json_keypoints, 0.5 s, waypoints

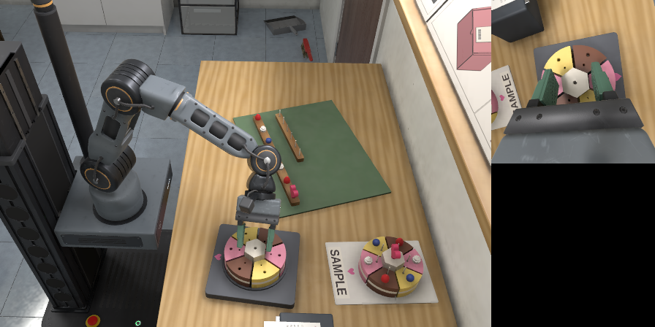R 463 -263 102, -8 -70 -71, -99 11 0, 54. Base. Camera 467 -886 1002, -3 70 -72, 100 4 0
{"arm": {"points": [472.1, -178.4, 187.2, 499.9, -266.7, 102.2, 426.0, -258.4, 102.1]}, "base": [0.0, 0.0, 0.000]}

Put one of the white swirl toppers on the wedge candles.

{"arm": {"points": [483.8, -7.3, 192.0, 536.1, -84.0, 107.3, 462.8, -96.6, 106.1]}, "base": [0.1, 0.0, 0.000]}
